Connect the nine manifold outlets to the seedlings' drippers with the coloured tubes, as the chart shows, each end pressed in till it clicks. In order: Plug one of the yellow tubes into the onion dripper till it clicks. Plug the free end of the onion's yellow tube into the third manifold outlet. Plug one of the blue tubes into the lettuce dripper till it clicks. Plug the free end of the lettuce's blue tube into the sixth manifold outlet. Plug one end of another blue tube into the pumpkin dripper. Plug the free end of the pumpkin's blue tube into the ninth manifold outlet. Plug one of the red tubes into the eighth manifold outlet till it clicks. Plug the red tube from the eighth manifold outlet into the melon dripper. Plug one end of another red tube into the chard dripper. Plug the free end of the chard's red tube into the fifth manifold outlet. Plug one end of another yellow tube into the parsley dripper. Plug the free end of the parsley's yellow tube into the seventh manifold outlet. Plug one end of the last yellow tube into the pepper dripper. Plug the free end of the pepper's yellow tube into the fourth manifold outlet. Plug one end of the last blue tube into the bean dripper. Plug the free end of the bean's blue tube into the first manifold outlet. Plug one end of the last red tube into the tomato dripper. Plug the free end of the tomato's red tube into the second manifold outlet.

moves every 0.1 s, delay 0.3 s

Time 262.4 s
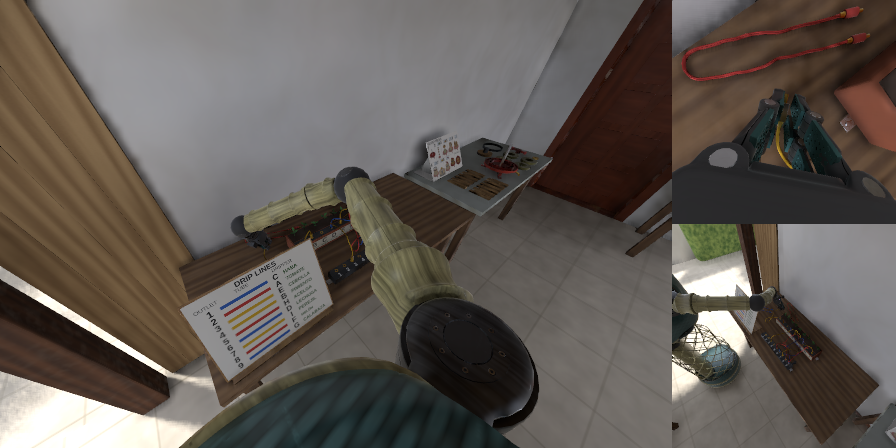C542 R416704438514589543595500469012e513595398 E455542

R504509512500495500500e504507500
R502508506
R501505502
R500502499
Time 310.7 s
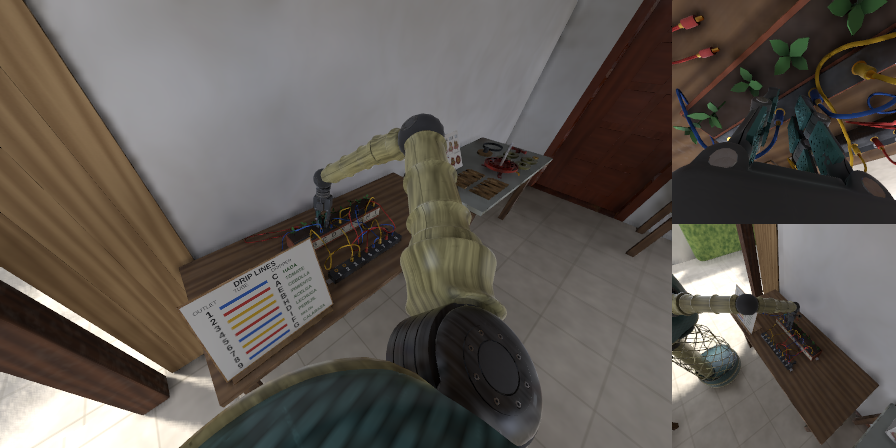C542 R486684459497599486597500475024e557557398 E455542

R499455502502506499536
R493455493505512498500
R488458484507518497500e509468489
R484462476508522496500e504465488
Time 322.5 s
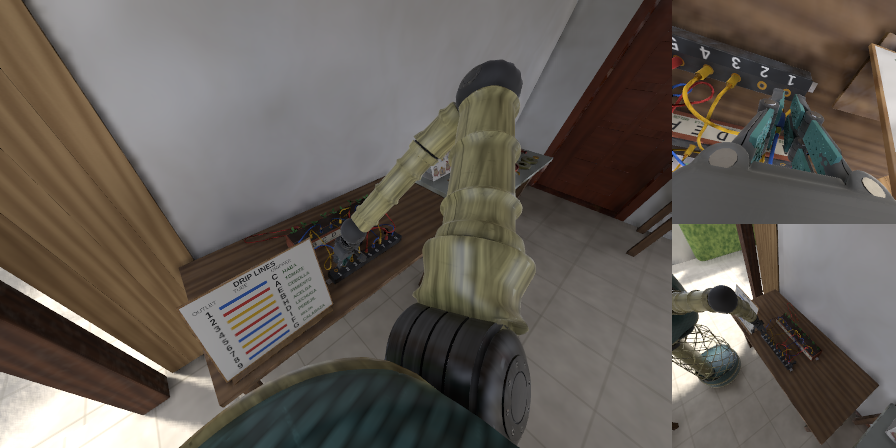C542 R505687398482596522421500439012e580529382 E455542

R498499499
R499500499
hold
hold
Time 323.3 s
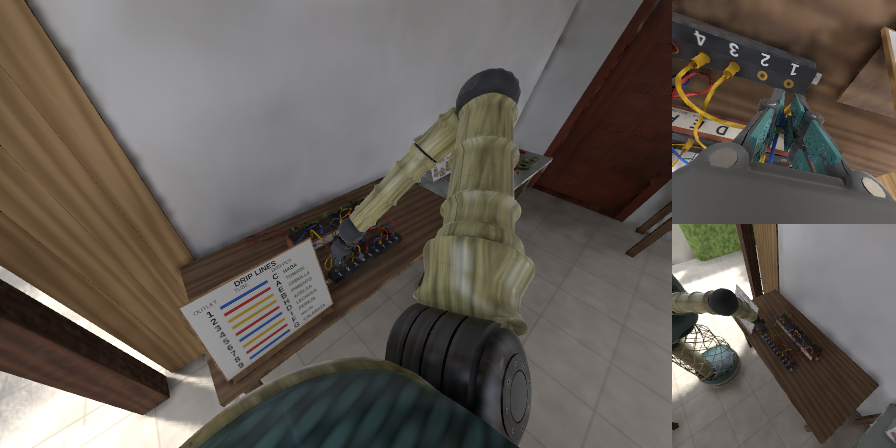C542 R504687401481595524421500439012e582532384 E455542

hold
hold
hold
hold
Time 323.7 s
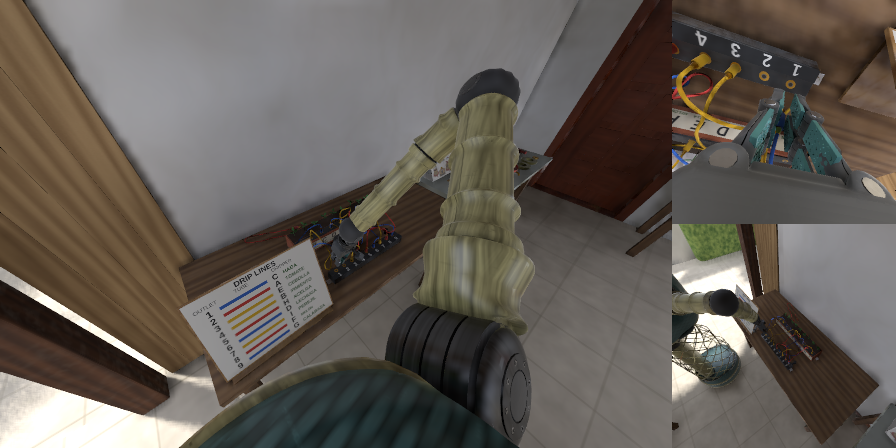C542 R504687401481595524421500438012e582532384 E455542

hold
hold
R502506494501500500500
R505515490502500500500
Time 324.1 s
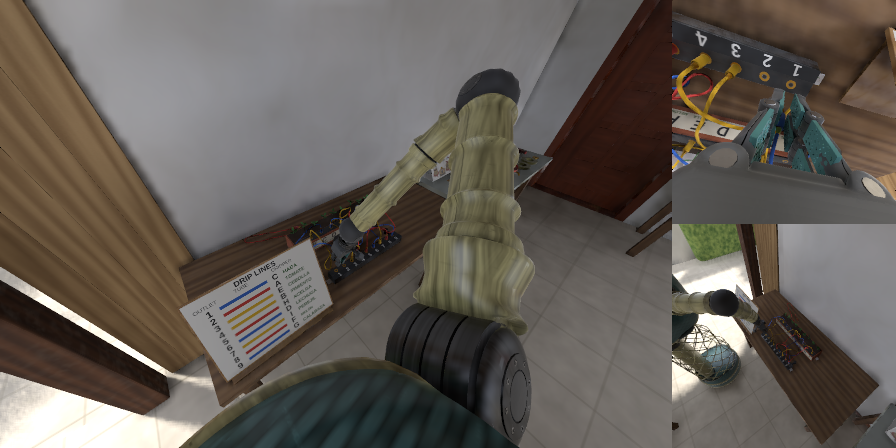C542 R504687401481595524421500438012e582532384 E455542

R506521490503501501500
R505522492
R502518494
R499513497e503515503
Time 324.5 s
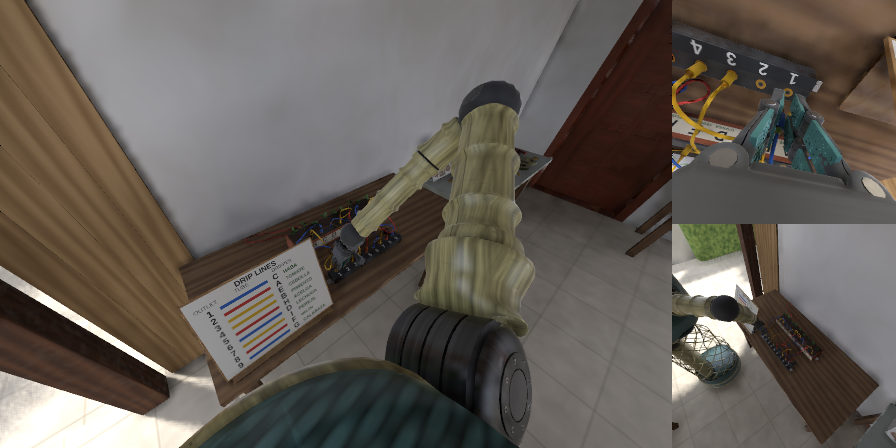C542 R505691399481595526421501439012e586537385 E455542

R498508499e499508503
R499504499e498504502
R500503498e499503501
hold
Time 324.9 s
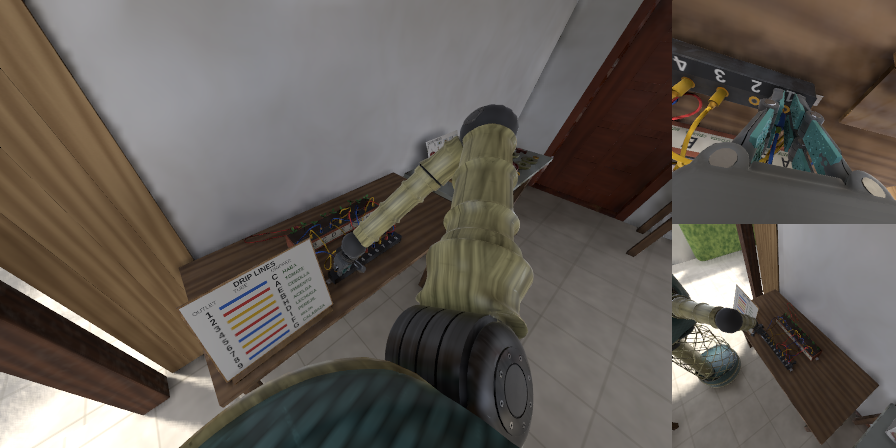C542 R506699397481594527421501439012e591549385 E455542

hold
hold
R500503500
R499503500
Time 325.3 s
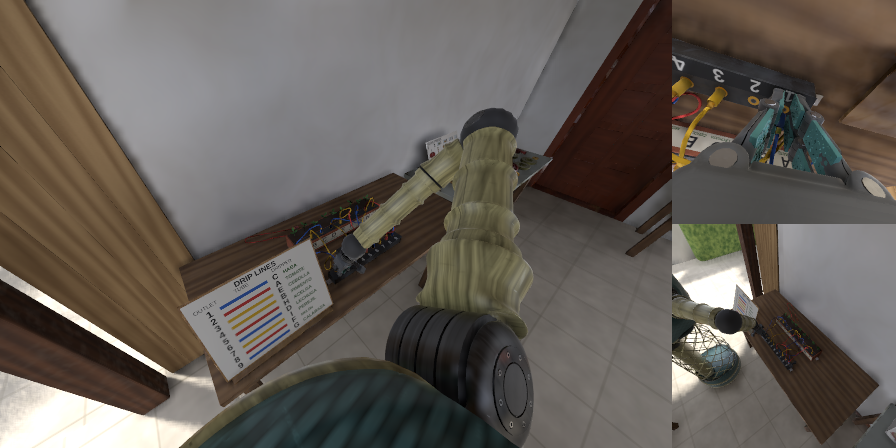C542 R506699397480594528421501439012e592551386 E455542

R499503499
R500503498
R501503498499499500500
R502503499
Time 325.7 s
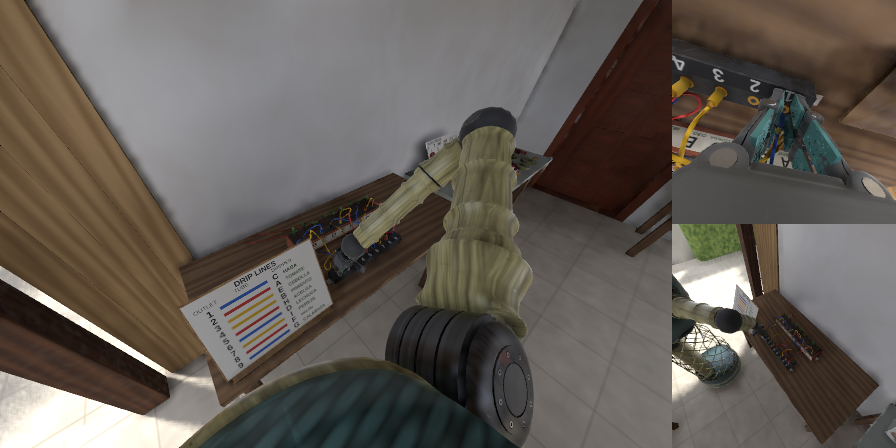C542 R506699398481594528421502439012e591550386 E455542

hold
R500503499
hold
hold
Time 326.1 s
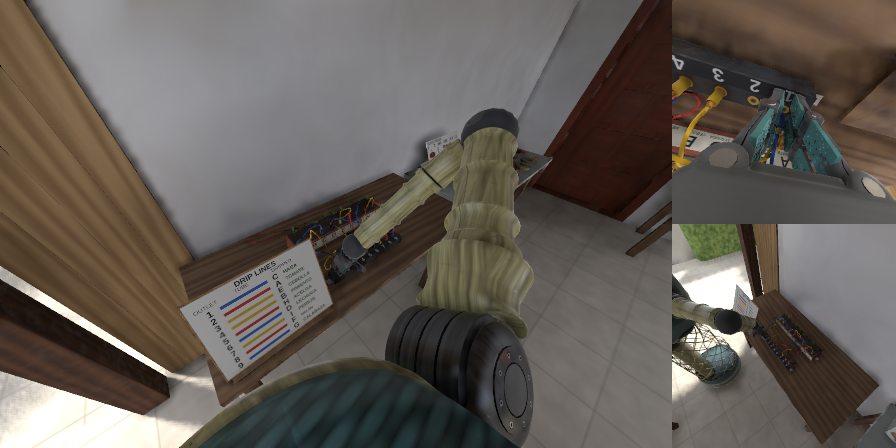C542 R506699397480594528421501439012e593551386 E455542

R501501499
R501499499
R501498499
R500497498
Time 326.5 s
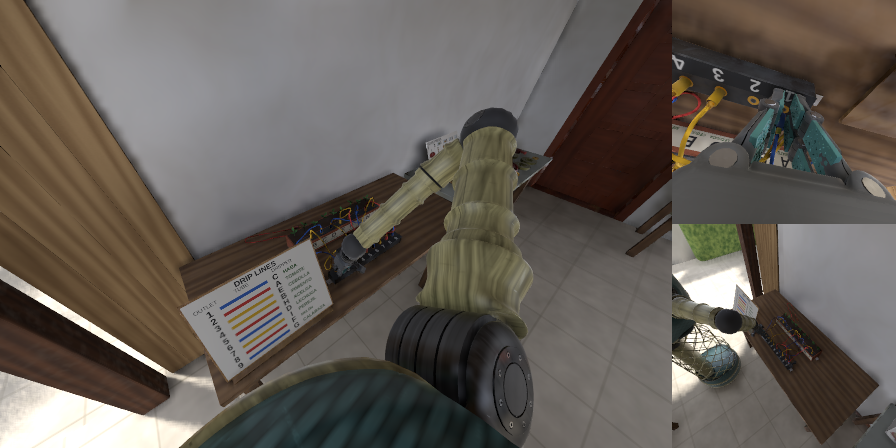C542 R506699397480594528421502439012e592551386 E455542

R499500498
R499503499
R500504500
hold
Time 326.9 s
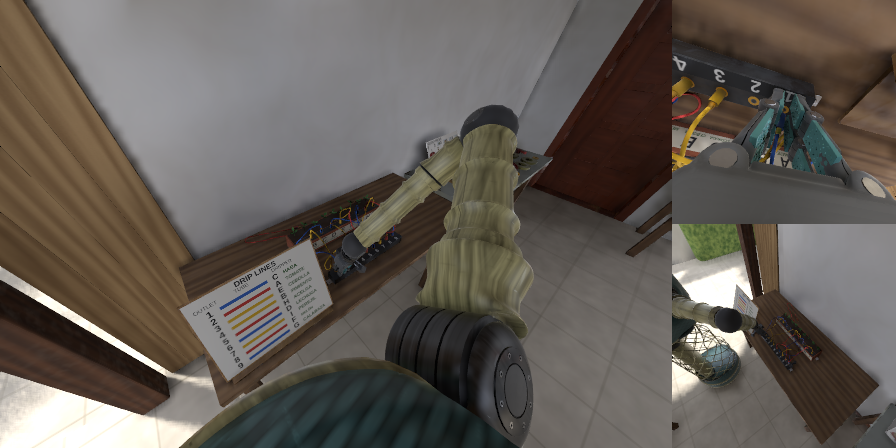C542 R506699397481594527421501439012e591549386 E455542

R500504500
hold
hold
hold
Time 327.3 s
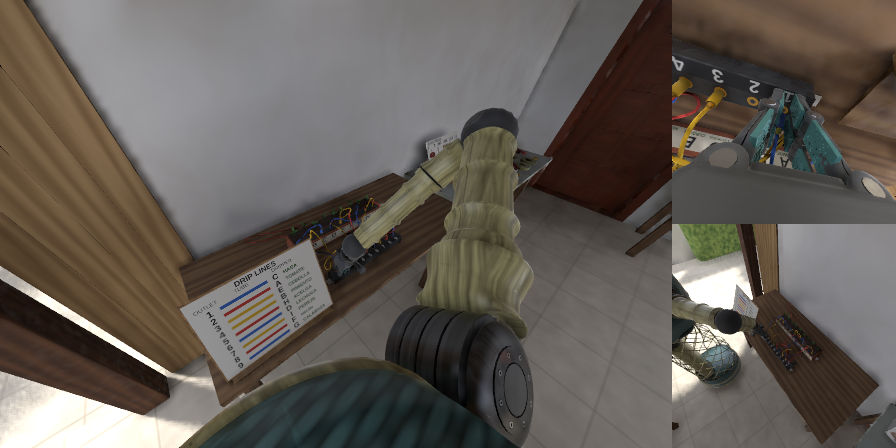C542 R506699397480594528421501439012e592551386 E455542

R500504501
R500504499
R500504498
R502504498
